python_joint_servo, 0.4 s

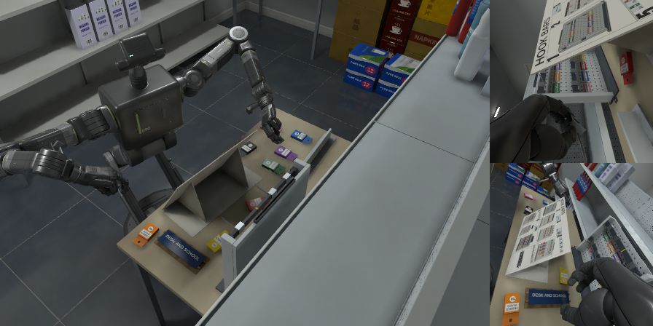R joints 139 72 -107 94 136 -85 -45, 408 -319 345, 2 8 -100, 27 96 8, 30, tips 15 37 124, 21 83 125, 0 83 126, -9 33 67, -19 34 61. L joints 56 110 -66 129 46 1 -10, 434 391 199, 79 21 -58, -42 88 -24, 10, tips 18 -59 116, 21 -86 126, 3 -82 127, -10 -33 67, -20 -34 60. Torso joints 231. Base. Camera 1286 -486 1279, -54 44 -71, 63 78 0
right.servo_j([2.429, 1.252, -1.863, 1.643, 2.382, -1.482, -0.786])
right.gripper.move(0.030)
right.move_thumb(0.015, 0.037, 0.124)
right.move_index(0.021, 0.083, 0.125)
right.move_middle(0.000, 0.083, 0.126)
right.move_ring(-0.009, 0.033, 0.067)
right.move_little(-0.019, 0.034, 0.061)
left.servo_j([0.977, 1.922, -1.153, 2.255, 0.810, 0.013, -0.179])
left.gripper.move(0.010)
left.move_thumb(0.018, -0.059, 0.116)
left.move_index(0.021, -0.086, 0.126)
left.move_middle(0.003, -0.082, 0.127)
left.move_ring(-0.010, -0.033, 0.067)
left.move_little(-0.020, -0.034, 0.060)
torso.move(0.231)
base.move(0.000, 0.000, 0.000)

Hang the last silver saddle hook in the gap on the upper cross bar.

right.servo_j([2.430, 1.251, -1.863, 1.646, 2.381, -1.481, -0.783])
right.move_thumb(0.015, 0.038, 0.124)
right.move_index(0.022, 0.083, 0.125)
right.move_ring(-0.009, 0.032, 0.068)
right.move_little(-0.019, 0.034, 0.060)
left.servo_j([0.976, 1.924, -1.154, 2.253, 0.811, 0.017, -0.179])
left.gripper.move(0.000)
left.move_thumb(0.019, -0.075, 0.106)
left.move_index(0.021, -0.077, 0.126)
left.move_middle(0.004, -0.074, 0.126)
left.move_ring(-0.010, -0.032, 0.067)
left.move_little(-0.019, -0.035, 0.060)
base.move(0.039, -0.057, 0.150)
